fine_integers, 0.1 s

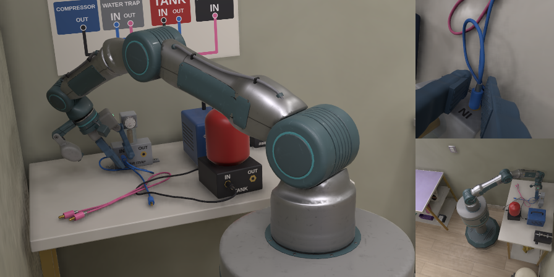R 547 468 34, 21 -46 -86, -30 81 -50, 20. Base. Camera -913 107 606, 94 8 -33, 6 -100 -5
54652,46795,3352,-5248,28671,-7644,1958,0,0,0

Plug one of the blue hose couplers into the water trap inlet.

54549,46937,3579,-5203,28679,-7703,2744,0,0,0
